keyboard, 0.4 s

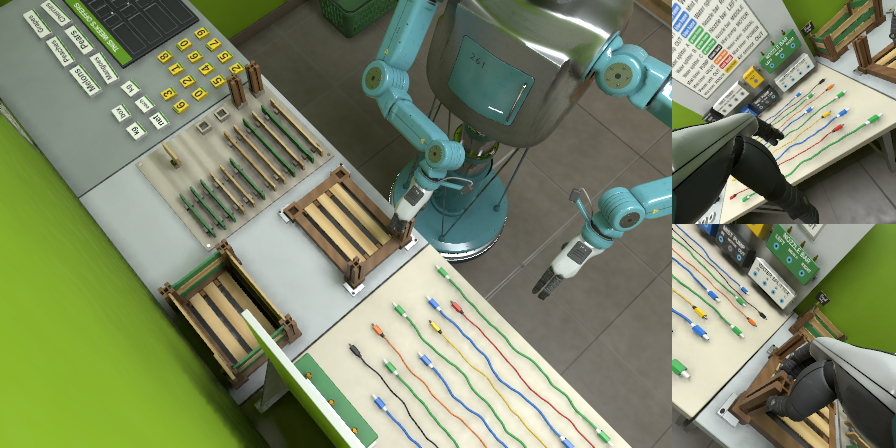R 182 1352 562, -1 100 -1, -74 -2 -67, 24, tips 15 27 124, 23 66 125, 7 66 125. L 494 1257 400, 0 100 0, 64 0 77, 96, tips 15 12 123, 21 -106 124, 4 -106 125. Base. Camera 1476, 0 92 38, 100 0 0

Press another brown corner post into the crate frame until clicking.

R> d1 f4 x15
